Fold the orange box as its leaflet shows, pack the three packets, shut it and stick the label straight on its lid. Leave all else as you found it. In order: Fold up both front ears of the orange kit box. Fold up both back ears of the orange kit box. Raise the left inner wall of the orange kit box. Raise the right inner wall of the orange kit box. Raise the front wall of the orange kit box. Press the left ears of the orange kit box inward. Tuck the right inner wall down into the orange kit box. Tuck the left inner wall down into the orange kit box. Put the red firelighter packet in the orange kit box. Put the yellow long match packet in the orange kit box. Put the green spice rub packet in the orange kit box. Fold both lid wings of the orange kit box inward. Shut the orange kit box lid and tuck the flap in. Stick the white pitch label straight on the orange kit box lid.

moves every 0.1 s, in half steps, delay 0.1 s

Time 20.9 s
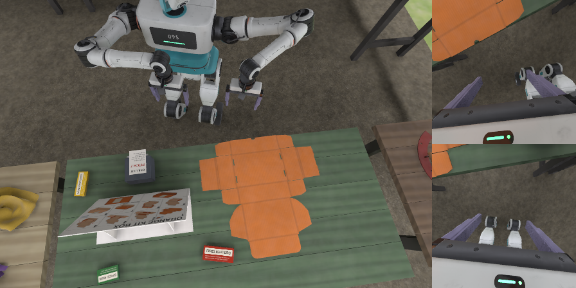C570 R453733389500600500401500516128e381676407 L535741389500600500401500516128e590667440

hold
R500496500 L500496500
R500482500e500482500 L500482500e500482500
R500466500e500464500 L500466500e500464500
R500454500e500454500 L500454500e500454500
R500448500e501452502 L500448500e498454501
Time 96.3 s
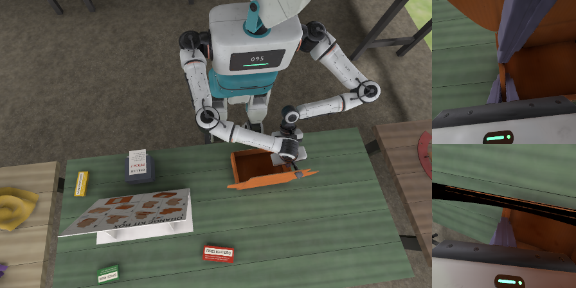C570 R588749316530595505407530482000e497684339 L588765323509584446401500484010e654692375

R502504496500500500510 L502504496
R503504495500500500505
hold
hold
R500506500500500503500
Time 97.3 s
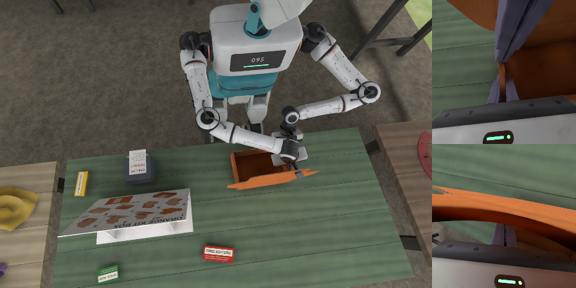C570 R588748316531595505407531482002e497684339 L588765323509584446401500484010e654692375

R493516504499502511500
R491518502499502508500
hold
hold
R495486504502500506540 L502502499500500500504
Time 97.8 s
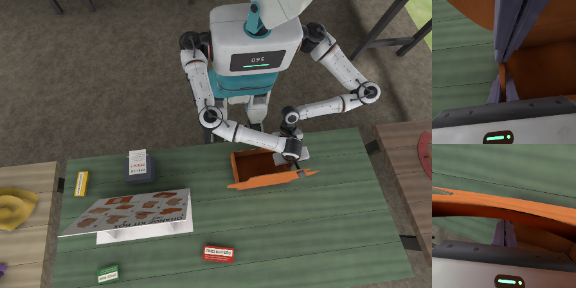C570 R588748316527596504405527483002e500683339 L588765323509584446401500484010e653692375

R487456503502500506540
R449452495495502504540
R400470489488502505540 L504502499
R375484487487502506540 L523498494
R372488486486502509540 L547496487
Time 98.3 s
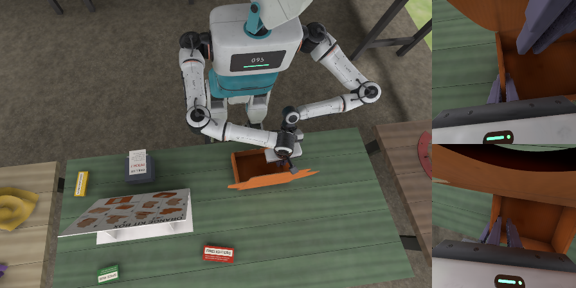C570 R573740315523597499404522483025e489678337 L588765323509584446401500484009e654692375

R373492488487502513524 L558498483500502500500
R370494488489502515500 L557500481
R369498486488502517500 L557498481500502500500
R369498483488500517500 L554498484
R369496486488500517500 L534500490
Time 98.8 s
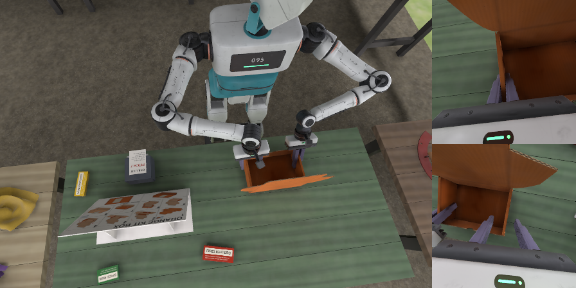C570 R539738312511598486402509483060e461674338 L604764318508584446401500486009e663688385

R378496487489502515500 L510500497
R426498492492502509500
R475500498
hold
hold
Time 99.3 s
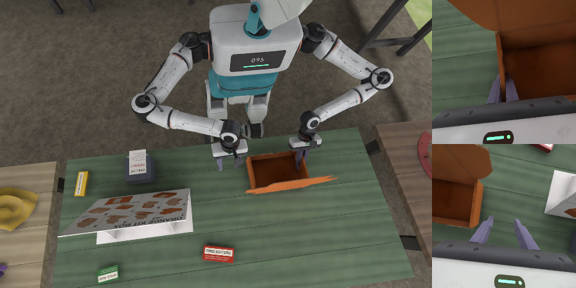C570 R518737310503598479401500484060e444672345 L607764317508584446401500486009e665687387

R459500529507532496512 L500500500500500500540
R419500559514564491500 L500492500500500500540
R404500572515576490500 L499446498500500500540
R404498572514578491500 L497398497500500500540
R404498572515580493500 L500386510506502501531
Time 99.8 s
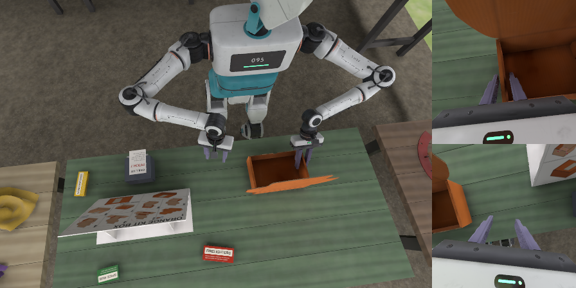C570 R502737322501599487404505528071e432673352 L606756317508584446401500486041e665685388

R404500572516580494500 L504400533518506500500
R404498572516578497500 L508432576540512501500
R404498572514578499500e437494596 L510462619558520501500e509478514
R404498572514578501500e466496556 L512472640568524504500e512466527
R404498572514578504500e453502606 L513474635565522506500
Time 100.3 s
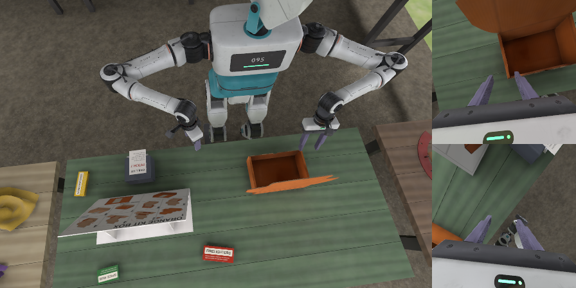C570 R476737341500600499449501586072e412673376 L608736336503597475400502498061e669673393

R402500573511578504500 L509482583541514502500
R410498567511572504500 L503494532
R447498539508544504500
R482500512 L502502499503500500500
R498502501501502502500
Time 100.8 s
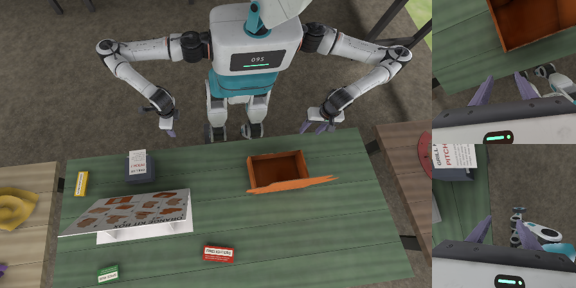C570 R456736357500600508504492600072e403673404 L610733351500600499400500507061e670669396

L500502500
R502500499
hold
hold
hold
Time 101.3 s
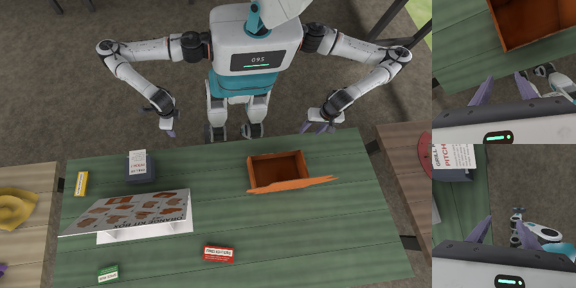C570 R456736357499600509504491600072e403673404 L610733351500600500400500507061e670669396

R500500497
hold
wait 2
B501500501
B504500509
B511500523
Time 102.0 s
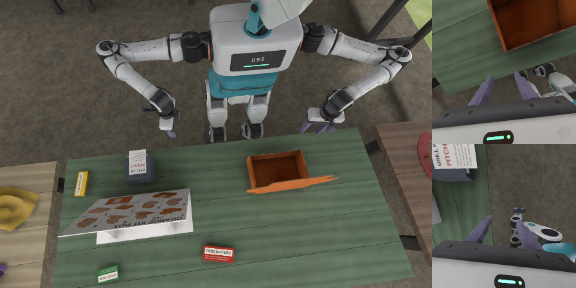C570 R457736356499600508504492600072e403673403 L610733351500600500400500507061e670669396

B520501539
L502502499 B527501552
R503500497 L503502500500498500500 B532502562
R502500499 B535502568
R502500499 B536502569
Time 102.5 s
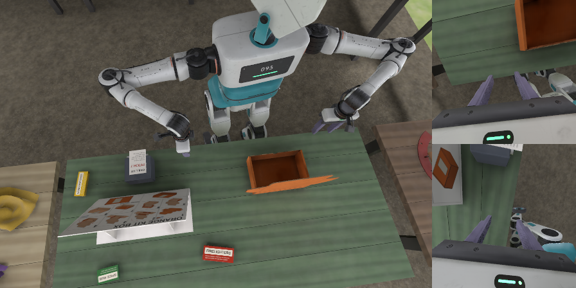C570 R475736329498600508486492599072e412673371 L627733352500600500401500488061e677669406

B534502567
B530502560
B525502550
B518501536
R498500501 B510500520
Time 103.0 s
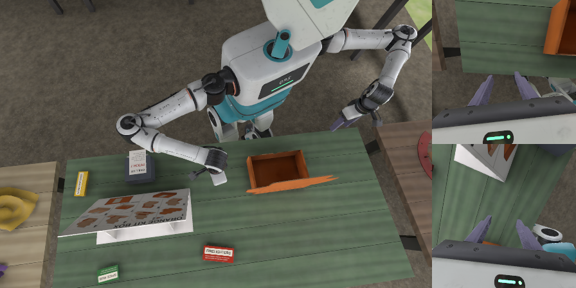C570 R504736301496600508464491593072e434673326 L647733358500600500406500466061e684669422

R497500503 L497498500
L497498500
R498500501
hold
hold
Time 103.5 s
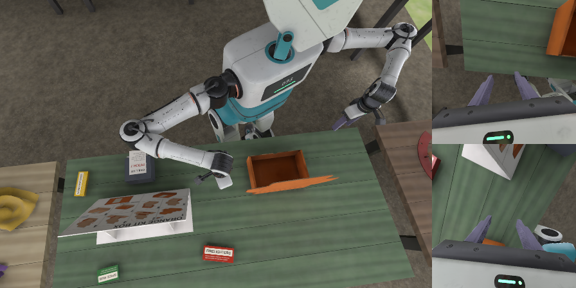C570 R506736300496600507462492592072e438673320 L648733359500600500407500464061e684669425

hold
R502500449495508504500
R506502397491518508500
R506504376489522509500
R506502376488522510500
R506502378488522510500
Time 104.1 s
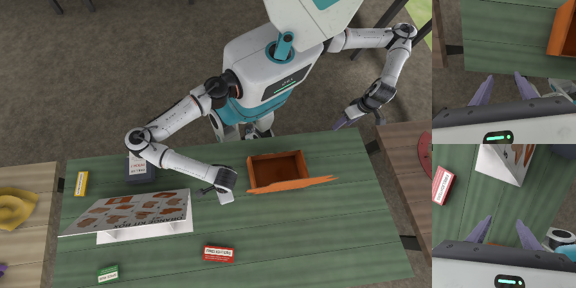C570 R507737282492600503473495596072e444673312 L648733358500600500407500464061e684669425

R506508378489522509500
R507520380494520508500
R507530383496520508500e567502450
R508536384498522507500e577506452
R507534386497522505500e585508453
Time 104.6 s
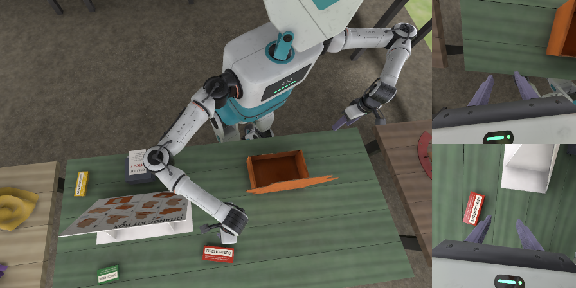C570 R508741250484599500493498600072e460675297 L648733359500600500407500464061e684669425

R507534396497518505500e587514461
R506528404497516505500e594512466
R505524428497514505500
R502510462
hold
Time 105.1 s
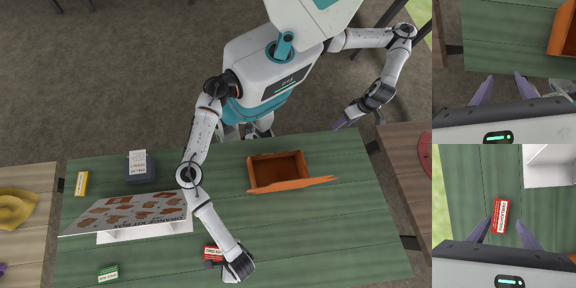C570 R509749224480598504510498599072e485678286 L648733359500600500407500464061e684669425

hold
hold
hold
hold
hold
R498500501
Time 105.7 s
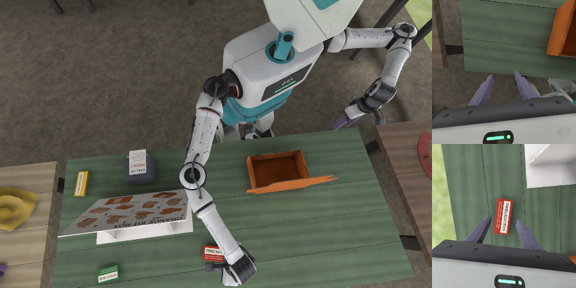C570 R509749223479598502511500599072e486678286 L648733359500600500407500464061e684669425

hold
hold
hold
R497528500500498500500
R494556499500496500500
R492566499
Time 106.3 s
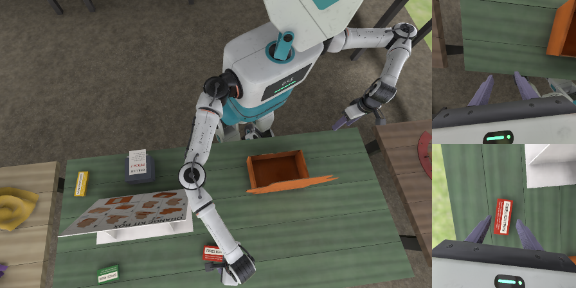C570 R509751223479598502510500599072e485679286 L648733359500600500407500464061e684669425

R494560499
R497550500
R497536500
R499518498
R500506500
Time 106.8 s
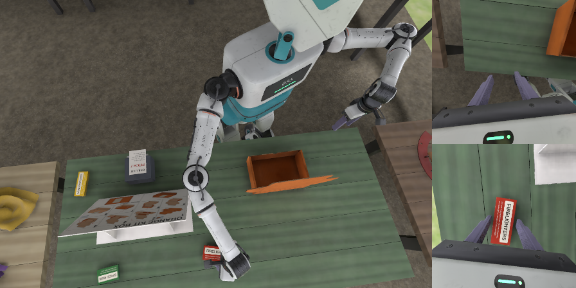C570 R507766223479598502509500600072e487685287 L648733359500600500407500464061e684669425

hold
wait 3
R500500500500500500494
hold
hold
hold
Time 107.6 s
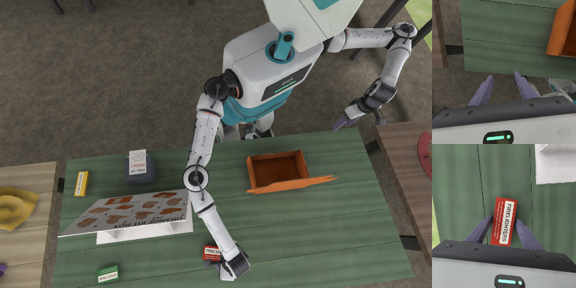C570 R507767223479598502509500600066e487686287 L648733359500600500407500464061e684669425

R500500500500500500494
hold
R500500500500500500494
hold
R500500500500500500494
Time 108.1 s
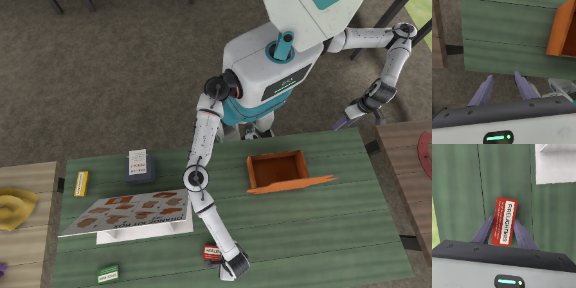C570 R507767223479598502509500600055e487686287 L648733359500600500407500464061e684669425

hold
R500470500
R500420500
R501400520500498497500
R499418555502492496500
R495442585502486496500
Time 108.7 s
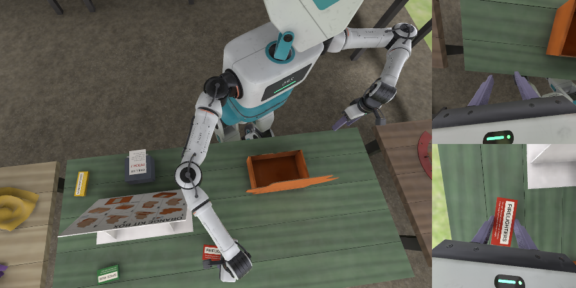C570 R508751226480598501507501600055e482680287 L648733359500600500407500464061e684669425

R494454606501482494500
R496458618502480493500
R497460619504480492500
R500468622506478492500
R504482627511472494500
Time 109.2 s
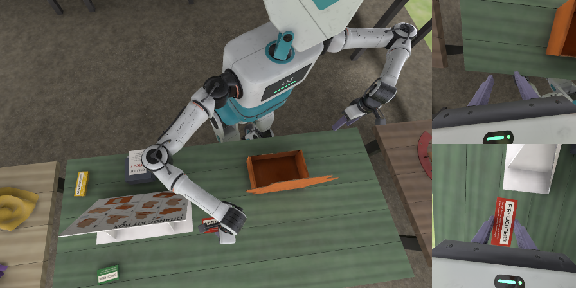C570 R507739255486599497489502599055e457675299 L648733359500600500407500464061e684669425

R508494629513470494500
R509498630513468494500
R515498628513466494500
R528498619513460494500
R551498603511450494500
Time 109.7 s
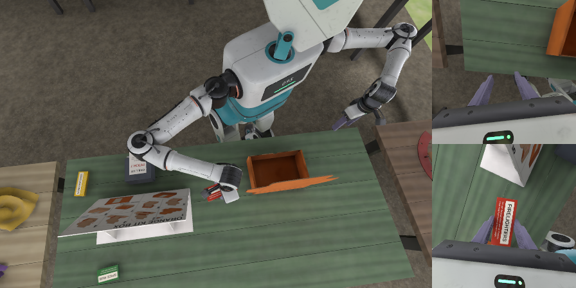C570 R510737289491600502460494591055e445674311 L648733359500600500407500464061e684669425

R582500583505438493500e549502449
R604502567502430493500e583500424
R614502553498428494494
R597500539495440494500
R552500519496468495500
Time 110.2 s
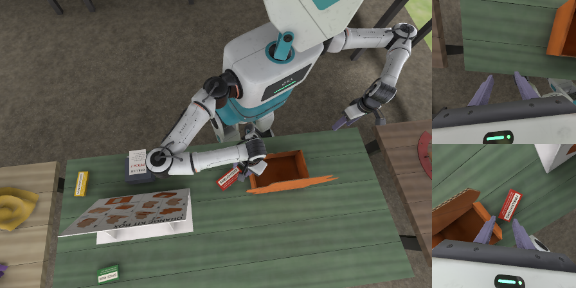C570 R534737308495600499415496552049e461674297 L648733359500600500407500464061e684669425

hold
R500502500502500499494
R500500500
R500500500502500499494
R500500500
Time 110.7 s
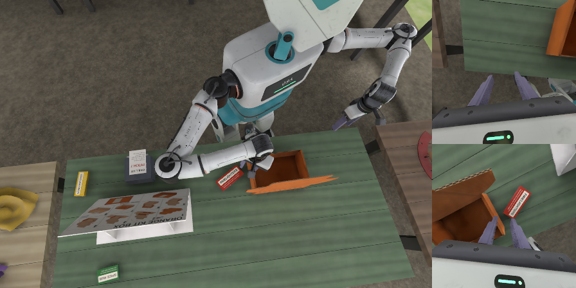C570 R538737309496600498411498545031e468675293 L648733359500600500407500464061e684669425

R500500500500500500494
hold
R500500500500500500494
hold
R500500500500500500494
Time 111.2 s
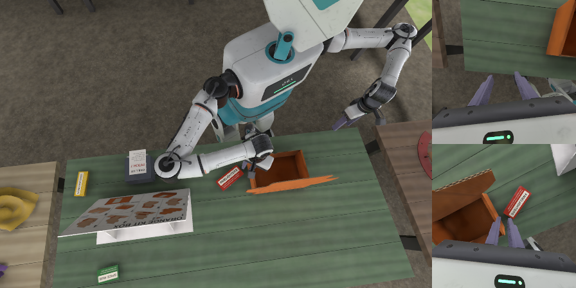C570 R538737309497600498411498545019e468675293 L648733359500600500407500464061e684669425

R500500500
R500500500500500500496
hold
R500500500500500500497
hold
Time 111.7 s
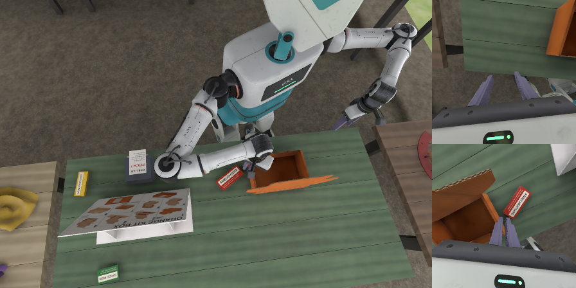C570 R538737309497600498411498545002e468675293 L648733359500600500407500464061e684669425

R487502497500508500540
R461508488500524497540
R443514482502538496540
R437516480502542496540
R442518480500540497540
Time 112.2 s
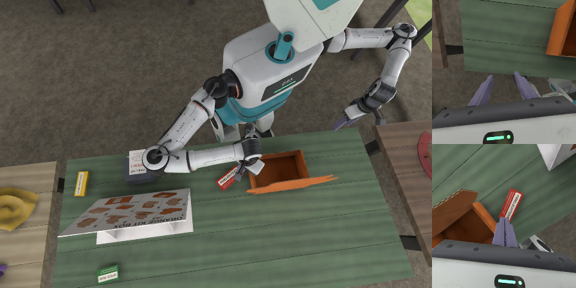C570 R530739306499600499422499562011e458675299 L648733359500600500407500464061e684669425

R450528484502532499540
R465546490502522499533
R485564494500510500500
R496576498
R500580500
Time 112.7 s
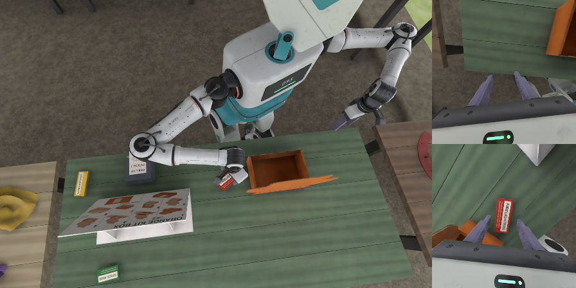C570 R520751303500600500437500577074e446676310 L648733359500600500407500464061e684669425

R500574500
R502560499
R502540499
R501518502
hold
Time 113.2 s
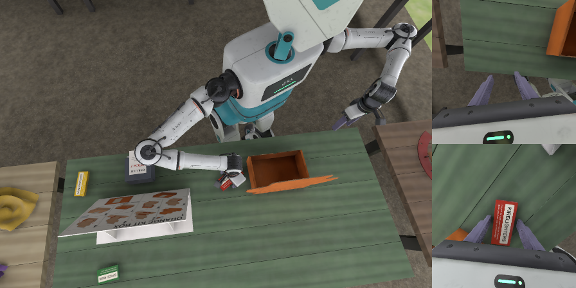C570 R520767303500600500436499577074e448680308 L648733359500600500407500464061e684669425

hold
hold
hold
R500498500500502500494
hold
hold
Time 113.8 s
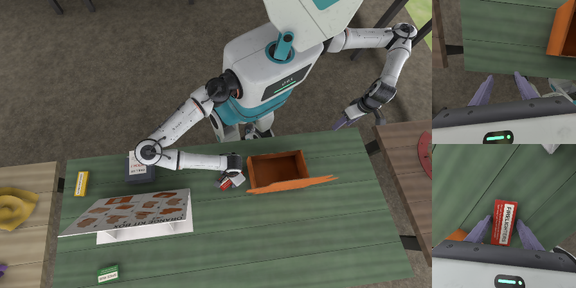C570 R520767303500600500437500578074e448680308 L648733359500600500407500464061e684669425

R500500500500500500494
hold
R500500500500500500494
hold
R500500500500500500494
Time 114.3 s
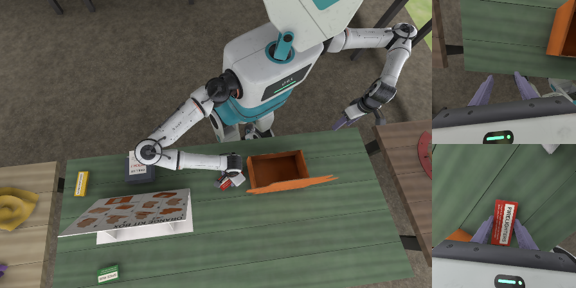C570 R520767303500600500437500578057e448680308 L648733359500600500407500464061e684669425

hold
hold
R500496500
R500454500500500500494
R502406499500498500500
R501382504503486500500
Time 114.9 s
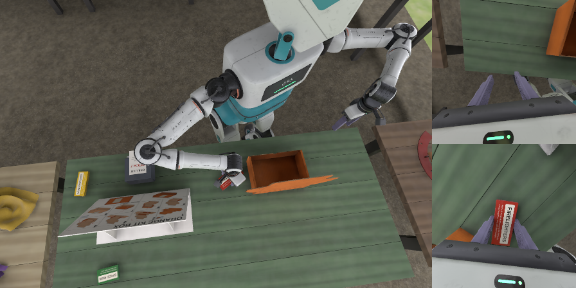C570 R520763303500600500437500578055e447679309 L648733358500600500407500464061e684669425

R503382510506472501500
R528406515506454501500e529484469
R563436520503438500500e566490435
R593464519500428500500e599496416
R611482518499424498500e626498417
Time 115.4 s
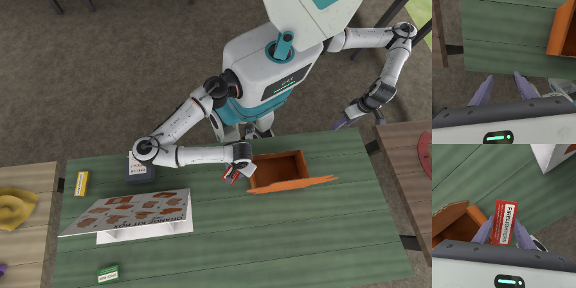C570 R527737306500600502415499553055e452674303 L648733359500600500407500464061e684668425

R618496511496432498500
R622504503495444497500
R623508502497456497500
R621508502497464497500
R611516502497476497500
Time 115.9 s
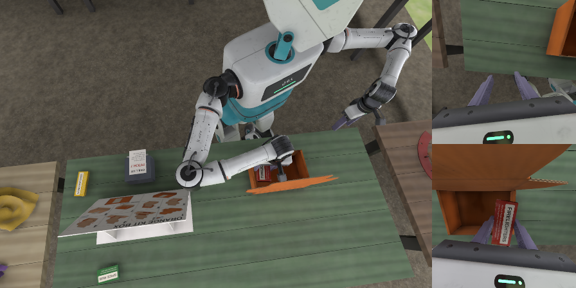C570 R559735308499600500400499497055e488675285 L648733359500600500407500464061e684669424

R595528502497488497500
R558562501
R522596498500500497500
R503604497
R499592498e494538505
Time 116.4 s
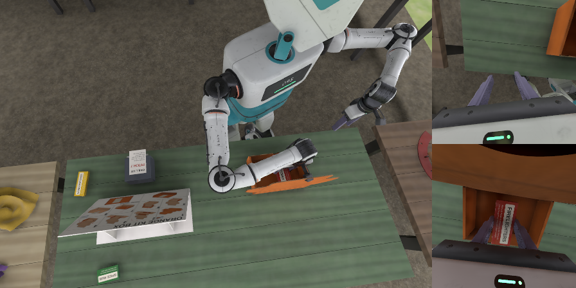C570 R579749309500600498401499485055e508682284 L648733359500600500407500464061e684669425

R497572500
R499554498
R499530498
hold
hold
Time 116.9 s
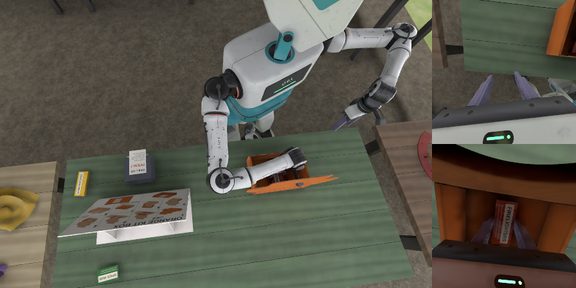C570 R579766309500600499401500485055e508689286 L648733359500600500407500464061e684669425

R500504500500500500510
R500504500500500500508
hold
hold
R499478498
R497430500
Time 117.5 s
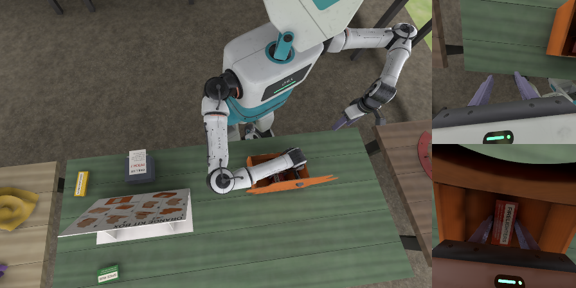C570 R579767309500600499401500485063e508690286 L648733359500600500407500464061e684669425

R496394501
R495384504
R484390508500504500500
R463400518501514502500
R445408527503524503500
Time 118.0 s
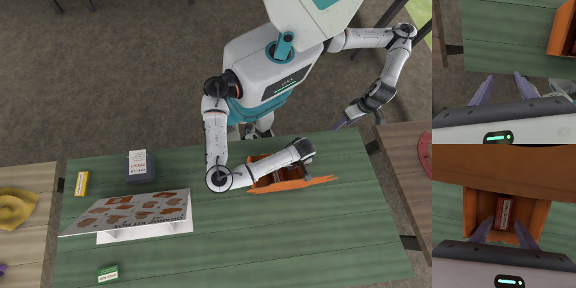C570 R577741309501600498401501486063e506678284 L648733359500600500407500464061e684669425

R436412532504528502500
R444432526503524500500
R469466513
hold
hold
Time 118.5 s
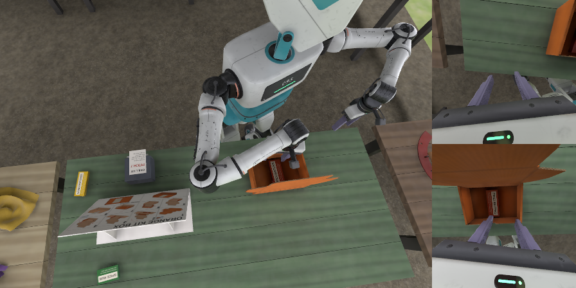C570 R563722316501600499400501505063e496669284 L648733359500600500407500464061e684669425

hold
B500500502
B498500507
B495500515
B492500524
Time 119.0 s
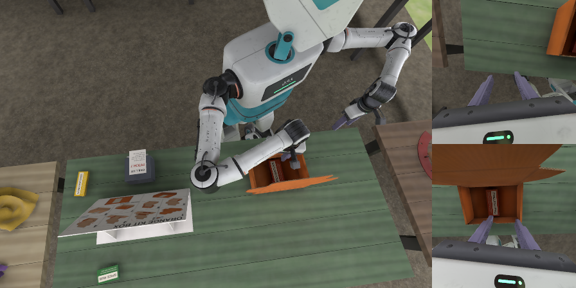C570 R564722316500600500400500505063e497669284 L648733360500600500407500463061e684669426

B490500533
R501500502 L501500502 B488499541
B486499548
B484499554
B482499561
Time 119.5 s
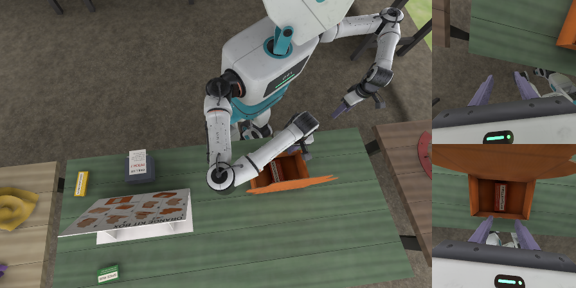C570 R572722324500600500400500491063e511669283 L650733378500600500413500451061e676669449

R501500502 L500500503 B480499567
B478499571
B477499575
B477498578
B476498580
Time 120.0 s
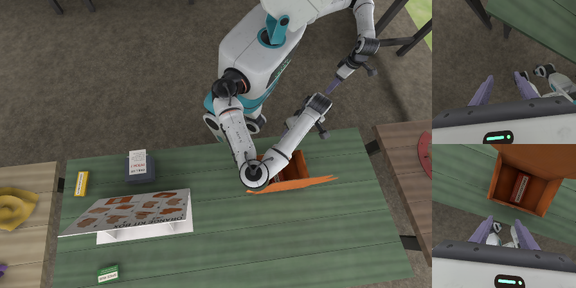C570 R585722342500600500406500466063e536669286 L646733414500600500428500430061e653669489

B476498581
B476498582
B476498582
B476498580
B477498577
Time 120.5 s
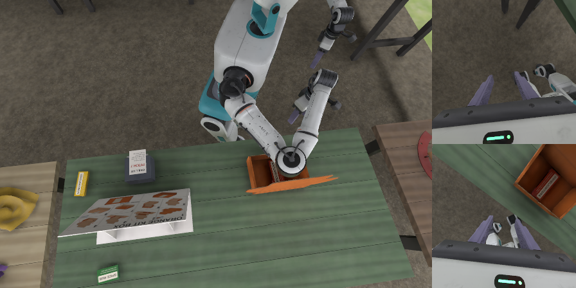C570 R594722366500600500421500439063e564669298 L630733453500600500453500412061e614669527

B478499574
B479499570
B481499565
B483499559
B484499552
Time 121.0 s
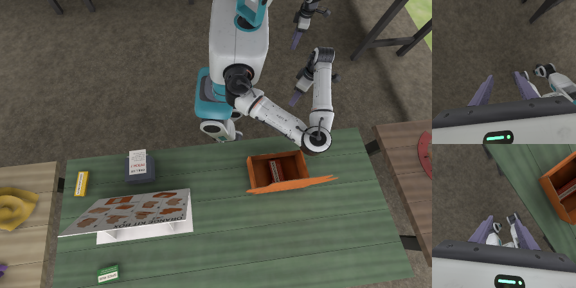C570 R595722389500600500440500420063e585669315 L606733483500600500479500402061e570669549

R502500499 L502500499 B486499545
B489500538
B491500530
B494500521
R499500498 L502500499 B496500513
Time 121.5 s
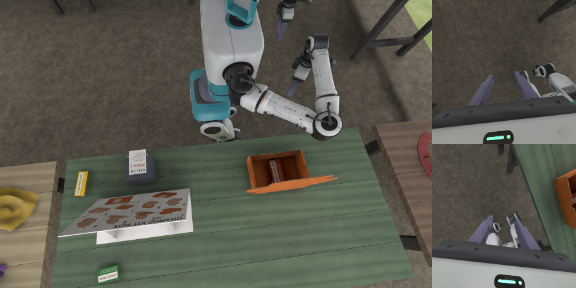C570 R593722402500600500454500411063e594669328 L588733496500600500495500400061e542669556

hold
B496500501
B492500499
B485500500
B479500500
